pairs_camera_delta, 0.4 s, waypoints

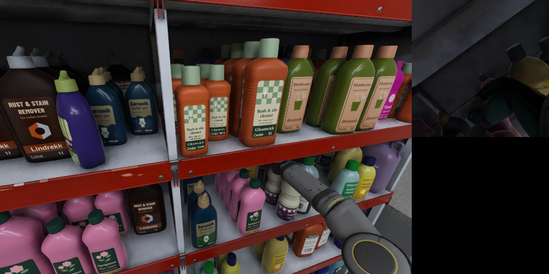R 86 54 725, -96 8 26, 22 -33 92, 24, tips 13 19 104, 19 56 105, 5 57 106. Base. Head -7 24. Camera 1593, 0 -91 -41

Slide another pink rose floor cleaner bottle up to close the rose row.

position x=+0 y=+2 z=+0 rotation rx=-0.1 ry=+0.0 rz=+0.0 grip=+5 thumb thumb_x=+0 thumb_y=-3 thumb_z=+0 index index_x=+0 index_y=+2 index_z=+0 middle middle_x=+0 middle_y=+2 middle_z=+0 | base forward=+0 left=+0 turn_left=+0.0 | head pan=+0.2 tilt=+0.0
